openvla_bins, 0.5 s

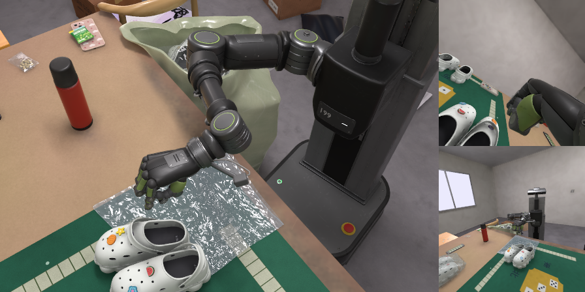R -137 114 887, -44 76 48, -79 -8 -60, 0, tips 23 46 76, 21 53 110, 6 50 71, -12 46 64, -27 44 58. Camera 982, 1 -60 -80

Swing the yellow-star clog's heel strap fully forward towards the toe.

131 125 126 127 126 129 0 128 128 128 128 128 128 128 128 128 128 128 128 128 128 128
